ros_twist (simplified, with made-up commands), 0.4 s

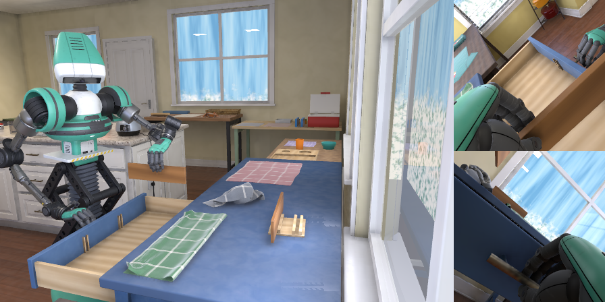R 289 -229 733, 71 4 -71, 70 7 71, 8, tips 15 41 124, 20 63 125, 4 65 125, -12 67 121, -27 59 108. L 477 -16 962, -2 -4 -100, 4 100 -4, 3, tips 15 -37 124, 21 -57 125, 3 -54 125, -12 -52 122, -28 -53 110. Base. Camera 1431 -1134 1329, -46 86 -20, 88 47 -3

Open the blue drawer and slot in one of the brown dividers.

right_twist: {linear: {x: -0.023, y: -0.057, z: 0.178}, angular: {x: 0.04, y: 0.01, z: 0.01}}
right_gripper: {position: 0.032}
right_thumb: {thumb_x: 0.000, thumb_y: -0.044, thumb_z: 0.002}
right_index: {index_x: 0.000, index_y: 0.026, index_z: 0.001}
right_middle: {middle_x: 0.000, middle_y: 0.026, middle_z: 0.001}
right_ring: {ring_x: 0.000, ring_y: 0.026, ring_z: 0.001}
right_little: {little_x: -0.001, little_y: 0.031, little_z: 0.002}
left_twist: {linear: {x: 0.014, y: -0.129, z: -0.103}, angular: {x: 0.02, y: 0.00, z: 0.05}}
left_gripper: {position: 0.000}
left_thumb: {thumb_x: 0.000, thumb_y: 0.000, thumb_z: 0.000}
left_index: {index_x: 0.000, index_y: 0.000, index_z: 0.000}
left_middle: {middle_x: 0.000, middle_y: 0.000, middle_z: 0.000}
left_ring: {ring_x: 0.000, ring_y: 0.000, ring_z: 0.000}
left_little: {little_x: 0.000, little_y: 0.000, little_z: 0.000}
cmd_vel: {linear: {x: -0.001, y: 0.000}, angular: {z: 0.000}}
